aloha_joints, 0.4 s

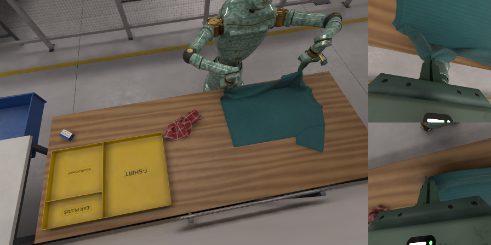R joints 107 47 -90 102 135 -115 93, 517 -229 74, -10 1 -100, 0 100 1, 4. L joints 129 47 -96 98 150 -122 94, 530 243 205, 1 -1 -100, 0 -100 1, 3. Torso joints 191. Base. Camera 1200 -618 1137, -42 5 -91, 18 98 -3
[2.259, 0.819, -1.676, 1.714, 2.615, -2.129, 1.637, 0.03, 1.873, 0.823, -1.568, 1.787, 2.350, -2.008, 1.631, 0.03, 0.191, 0.000, 0.000, 0.000]

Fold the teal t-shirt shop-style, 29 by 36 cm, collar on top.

[2.282, 0.879, -1.685, 1.841, 2.622, -2.106, 1.688, 0.00, 1.868, 0.858, -1.567, 1.864, 2.321, -1.984, 1.660, 0.00, 0.191, 0.000, 0.000, 0.000]
